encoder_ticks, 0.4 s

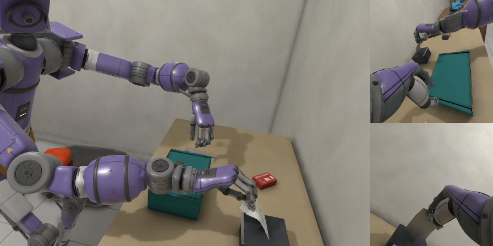R joints 82 17 -39 57 -42 -18 80, 823 -160 169, 82 3 -58, 58 3 82, 0, tips 15 41 123, 21 52 125, 4 54 124, -12 50 121. L joints 101 29 -57 67 81 -73 -20, 642 107 141, -11 -2 -99, -63 78 5, 30, tips 15 -24 125, 21 -69 126, 4 -69 125, -12 -70 122. Torso joints 368. Base. Camera 742 -653 591, -17 88 -45, 97 22 8
2977,2240,1606,2696,1567,1843,2962,0,15,41,123,21,52,125,4,54,124,-12,50,121,3194,2374,1398,2805,2971,1221,1822,30,15,-24,125,21,-69,126,4,-69,125,-12,-70,122,368,0,0,2048

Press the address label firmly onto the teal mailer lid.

2905,2288,1549,2974,1680,1634,2855,0,16,48,121,21,46,122,4,52,124,-12,50,121,3194,2374,1398,2805,2971,1221,1823,30,15,-24,124,21,-69,126,4,-70,125,-12,-70,122,368,0,0,2048
